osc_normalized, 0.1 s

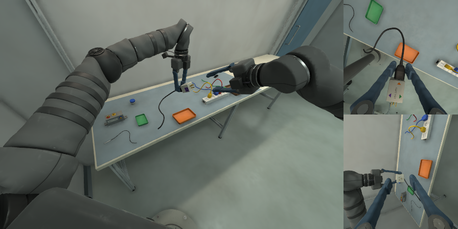R 578 -39 355, 65 56 -51, -17 -55 -82, 54. L 665 122 255, 0 -2 -100, 90 -44 1, 27. Camera 100 21 589, 70 19 -69, 26 -97 0

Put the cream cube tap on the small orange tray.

[-0.005, -0.009, 0.001, 0.000, 0.000, 0.000, 0.14, 0.015, -0.014, -0.028, 0.025, -0.048, -0.117, 0.71]
